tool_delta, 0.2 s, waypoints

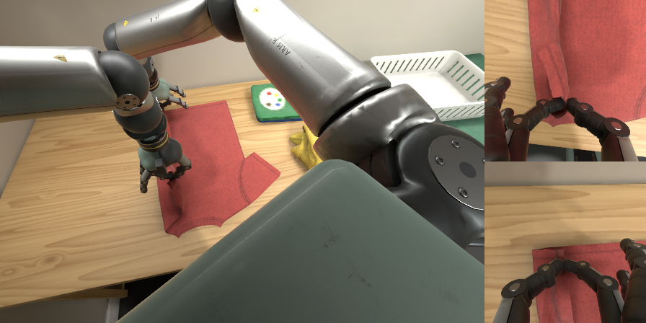R -287 532 583, -9 92 38, 97 -1 26, 0, tips 0 -10 144, 23 77 145, 0 3 144, -23 78 145. L -183 492 268, -2 100 0, 97 2 25, 0, tips 0 9 142, 23 -77 145, 0 -8 143, -23 -78 145. Base. Head -38 57. Camera 594, 0 85 53, 100 0 0

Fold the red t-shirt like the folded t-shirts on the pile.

R498506505t500511495i500500501m500486493r500500500 L500516513500500500500t500478487i500500500m500534477r500499499 B500500500
